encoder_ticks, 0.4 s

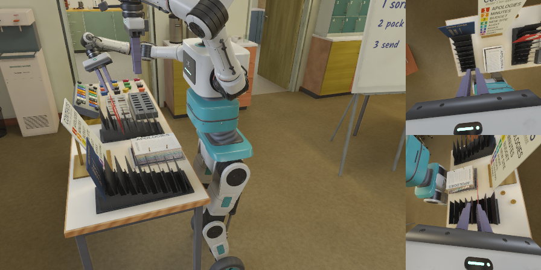R joints 77 50 -58 67 -70 113 -53, 476 -293 1052, -28 51 -81, 92 -10 -38, 18. L joints 150 31 -111 94 -40 101 -118, 361 146 1267, 0 0 -100, 6 -100 0, 14. Torso joints 399. Base. Camera 425 1107 1540, -26 -83 -49, -96 29 3
2920,2611,1392,2806,1250,3333,1441,18,3750,2404,786,3121,1589,3192,701,14,399,0,0,2048

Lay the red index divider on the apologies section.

3024,2622,1212,2742,1195,3310,1209,18,3750,2404,786,3121,1589,3192,701,14,399,0,0,2048
